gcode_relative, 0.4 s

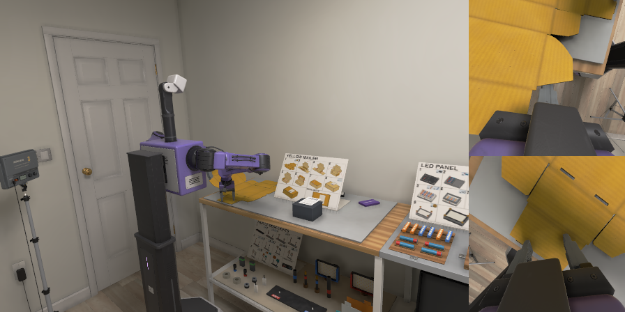R 429 -2 27, 22 22 -95, 71 -71 0, 64. L 544 273 88, 0 -34 -94, -100 0 0, 0. Base. Camera -809 -1256 655, 71 67 -20, 68 -73 -6

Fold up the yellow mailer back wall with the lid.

T1 G91 G1 X0.0 Y0.0 Z0.0 A0.0 B0.0 C0.0 S64.0
T2 G91 G1 X0.4 Y-53.9 Z59.8 A-6.2 B-0.2 C-0.1 S0.1
